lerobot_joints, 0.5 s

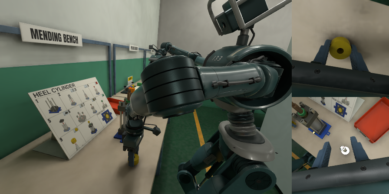R joints 103 74 -85 119 -79 64 1, 459 -233 316, 45 45 -77, 71 -70 0, 46. L joints 93 49 -123 112 -100 61 -116, 395 228 20, 0 0 -100, 1 100 0, 43. Torso joints 402. Base. Camera 255 674 430, 22 -93 -30, -97 -24 5
{"right_j1.pos": 103.0, "right_j2.pos": 74.4, "right_j3.pos": -84.9, "right_j4.pos": 118.9, "right_j5.pos": -79.0, "right_j6.pos": 64.1, "right_j7.pos": 0.9, "right_grip.pos": 42, "left_j1.pos": 93.4, "left_j2.pos": 49.2, "left_j3.pos": -123.5, "left_j4.pos": 111.6, "left_j5.pos": -100.2, "left_j6.pos": 60.8, "left_j7.pos": -115.9, "left_grip.pos": 39, "t1.pos": 402.3, "forward.pos": 0.0, "left.pos": 0.0, "turn_left.pos": 0.0}

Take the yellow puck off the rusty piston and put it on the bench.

{"right_j1.pos": 103.0, "right_j2.pos": 74.4, "right_j3.pos": -84.9, "right_j4.pos": 118.9, "right_j5.pos": -79.0, "right_j6.pos": 64.1, "right_j7.pos": 0.9, "right_grip.pos": 42, "left_j1.pos": 92.2, "left_j2.pos": 48.7, "left_j3.pos": -123.7, "left_j4.pos": 110.7, "left_j5.pos": -101.0, "left_j6.pos": 59.9, "left_j7.pos": -115.8, "left_grip.pos": 35, "t1.pos": 402.3, "forward.pos": -0.1, "left.pos": 0.0, "turn_left.pos": 0.0}
